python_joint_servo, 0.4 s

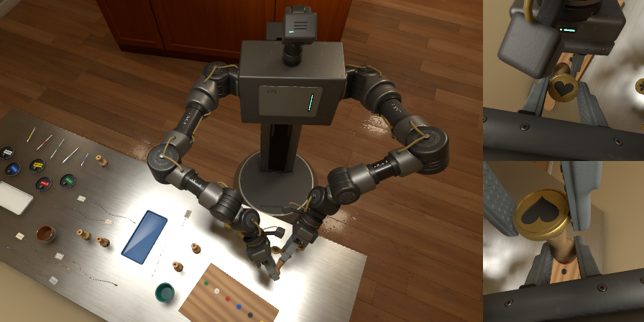R joints 93 24 -93 90 -41 -19 -135, 698 -31 192, 60 49 -64, 72 4 70, 30. L joints 113 18 -115 103 -32 -21 -116, 646 -2 242, 62 -49 -62, -66 10 -74, 39. Torso joints 767. Base. Camera 873 -80 1275, -46 -7 -88, -7 100 -4
right.servo_j([1.617, 0.414, -1.630, 1.579, -0.723, -0.336, -2.352])
right.gripper.move(0.030)
left.servo_j([1.973, 0.314, -2.012, 1.800, -0.550, -0.360, -2.030])
left.gripper.move(0.039)
torso.move(0.767)
base.move(0.000, 0.000, 0.000)

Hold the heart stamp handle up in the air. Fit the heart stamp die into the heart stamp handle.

right.servo_j([1.617, 0.413, -1.630, 1.579, -0.722, -0.337, -2.351])
right.gripper.move(0.000)
left.servo_j([1.975, 0.310, -2.013, 1.792, -0.556, -0.350, -2.032])
left.gripper.move(0.000)
